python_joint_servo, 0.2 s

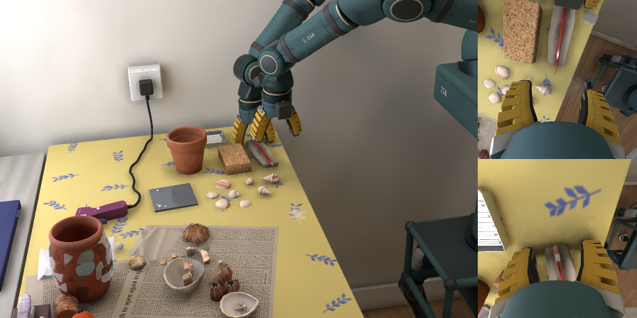R joints 14 68 9 70 -39 45 -81, 654 -219 763, -1 3 -100, -99 -14 0, 62. L joints -11 68 13 74 -36 49 -39, 624 -59 855, 1 -9 -100, -99 -15 0, 66. Torso joints 113. Camera 909 1415 1580, -11 -88 -47, -99 15 -4
right.servo_j([0.246, 1.194, 0.155, 1.229, -0.672, 0.785, -1.407])
right.gripper.move(0.062)
left.servo_j([-0.186, 1.189, 0.229, 1.284, -0.637, 0.848, -0.679])
left.gripper.move(0.066)
torso.move(0.113)

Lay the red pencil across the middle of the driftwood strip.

right.servo_j([0.244, 1.184, 0.156, 1.236, -0.671, 0.788, -1.406])
right.gripper.move(0.061)
left.servo_j([-0.160, 1.086, 0.230, 1.406, -0.635, 0.830, -0.678])
left.gripper.move(0.087)
